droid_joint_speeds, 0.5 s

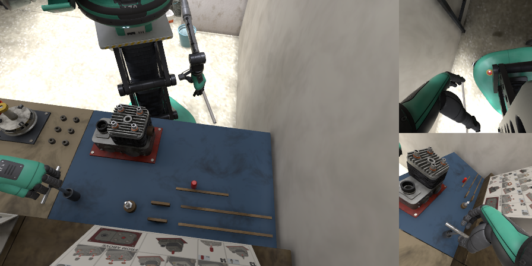R joints 95 61 -92 77 114 -69 -54, 547 -321 962, -7 -12 -99, 41 90 -13, 24, tips 15 27 124, 23 66 125, 6 66 125, -10 40 66, -22 39 60. L joints -49 5 0 124 1 -75 34, 73 212 636, -60 -27 -76, -63 -43 65, 96, tips 15 12 123, 21 -106 124, 4 -106 125, -13 -107 122, -28 -104 102. Torso joints 268. Base. Camera 811 -29 1522, -44 20 -87, 31 95 6

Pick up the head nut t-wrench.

[0.02, -0.02, -0.10, -0.03, 0.04, 0.07, -0.04, 0.75, 0.000, 0.000, 0.000, 0.000, 0.000, 0.000, 0.000, 0.000, 0.000, 0.000, 0.000, 0.000, 0.000, 0.000, 0.000, 0.00, 0.00, 0.00, 0.01, 0.00, 0.00, 0.00, 0.00, 0.000, 0.000, 0.000, 0.000, 0.000, 0.000, 0.000, 0.000, 0.000, 0.000, 0.000, 0.000, 0.000, 0.000, 0.000, -0.002, 0.000, 0.000, 0.000]
